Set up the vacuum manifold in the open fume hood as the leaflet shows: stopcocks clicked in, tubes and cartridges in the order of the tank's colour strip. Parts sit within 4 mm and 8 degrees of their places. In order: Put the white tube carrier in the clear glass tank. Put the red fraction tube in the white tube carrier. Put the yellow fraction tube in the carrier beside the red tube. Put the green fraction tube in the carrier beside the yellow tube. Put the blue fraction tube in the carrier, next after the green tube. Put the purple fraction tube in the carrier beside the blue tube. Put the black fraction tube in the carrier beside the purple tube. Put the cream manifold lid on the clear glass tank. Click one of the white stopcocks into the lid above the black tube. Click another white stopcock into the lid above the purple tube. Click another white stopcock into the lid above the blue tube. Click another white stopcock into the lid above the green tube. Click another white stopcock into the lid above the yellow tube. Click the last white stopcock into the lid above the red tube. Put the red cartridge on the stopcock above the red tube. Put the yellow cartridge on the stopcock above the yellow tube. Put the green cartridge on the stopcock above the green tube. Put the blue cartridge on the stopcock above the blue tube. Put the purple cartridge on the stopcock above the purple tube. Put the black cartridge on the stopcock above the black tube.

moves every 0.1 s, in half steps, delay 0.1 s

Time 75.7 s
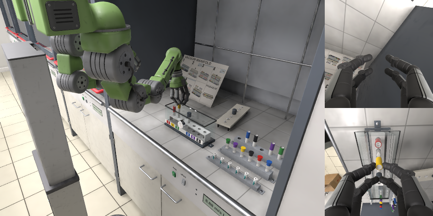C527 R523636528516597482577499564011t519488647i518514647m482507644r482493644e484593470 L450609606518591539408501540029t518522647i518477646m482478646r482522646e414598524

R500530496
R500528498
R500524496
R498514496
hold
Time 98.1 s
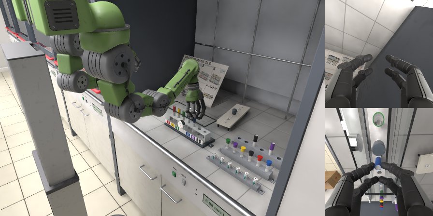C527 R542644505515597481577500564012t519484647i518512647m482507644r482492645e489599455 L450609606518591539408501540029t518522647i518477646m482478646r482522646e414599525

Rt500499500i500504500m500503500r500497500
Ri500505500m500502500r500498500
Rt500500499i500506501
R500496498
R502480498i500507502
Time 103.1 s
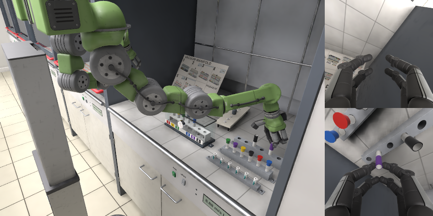C527 R623647454536593503492500600011t519487647i518514647m482508645r482494644e526587432 L450609605517591539408501540029t518522647i518477646m482478646r482522646e414599525

hold
hold
hold
R496478498
R496458498
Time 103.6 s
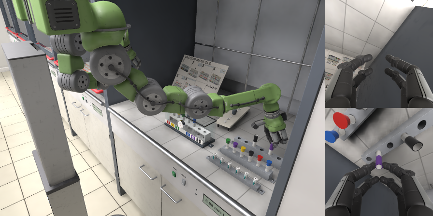C527 R623647454535593502492500600011t519487647i518515647m482509645r482493645e526587432 L450609605517591539408501540029t518522647i518477646m482478646r482522646e414599525

R498440498
R496428498
R498410500
R494402503
R481404510500504500500t500507497i500491497m500498499r500502499
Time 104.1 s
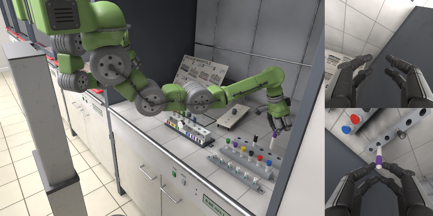C527 R623628454536593503492500600011t519487647i518514647m482509645r482493645e527582432 L450609605517591539408501540029t518522647i518477646m482478646r482522646e414599525

R462416520500510500500i500490497m500497499r500503498
R439440534498516502500t500508497i500489496m500496499r500504498
R422468545498520502500i500487495m500496498r500504498
R412488550500522502500e450516529 Le502502502
R410496552500522502500e448516527 Le502504502
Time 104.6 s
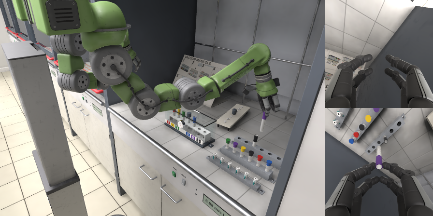C527 R609612463536593498505500600011t519487647i518514647m482507644r482494644e521580436 L450609605517591539408501540029t518522647i518477646m482478646r482522646e414599525

R410500552498522502500i500488496m500497499e450514529 Le502504504
R412502550498524502500
R412500550500524502500
R412502550500524502500
R412502550498524502500
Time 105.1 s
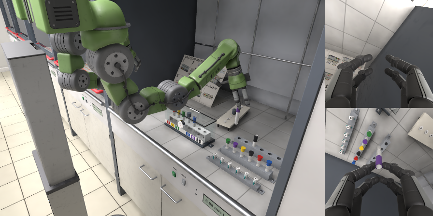C527 R585611477535593491526499596011t519487647i518514647m482507644r482494644e506585443 L450609605517591539408501540029t518522647i518477646m482478646r482522646e415600526

R410500550498524502500
R410500550500522502500
R410502550500522500500
R412504550498524500500
R416510546498526502500
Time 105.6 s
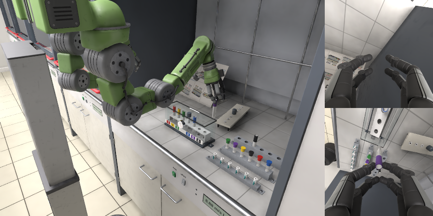C527 R561612491533593483546499589011t519487647i518514647m482507644r482494644e494586449 L450609606517591539408501540029t518522647i518477646m482478646r482522646e415600526

R433528534500530502500
R456548520500534502500
R477560508500534502500 Le500494496
R492560499500530500500
R497550494502522500500
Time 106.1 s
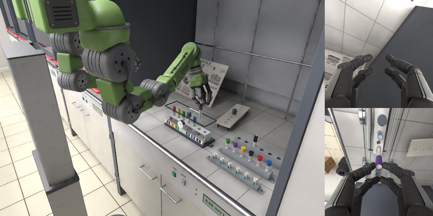C527 R548623498526593474570501571011t519487647i518514647m482507644r482494644e489588454 L450609606518591539408501540029t518522647i518477646m482478646r482522646e415599525

R497536494502516500500
R498518496t500506497i500491497m500499500r500501500
Rt500505498i500494498m500502501r500499501
hold
Ri500493498m500501500
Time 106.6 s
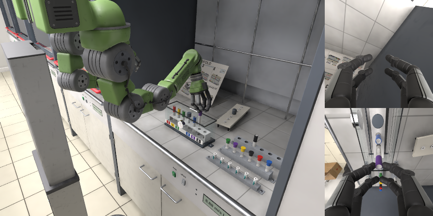C527 R548629498523593472577500564011t519487647i518515647m482509645r482493645e490593455 L450609606518591539408501540029t518522647i518477646m482478646r482522646e414599525

R500500496
hold
R500502496
R501510494
R501514494
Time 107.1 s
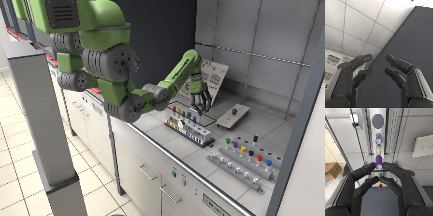C527 R548630498523593472577500564011t519487647i518515647m482509645r482493645e490593455 L450609606518591539408501540029t518522647i518477646m482478646r482522646e414599525

R502516496
R500520496
R500522496502500500500
R500526496
R500530496
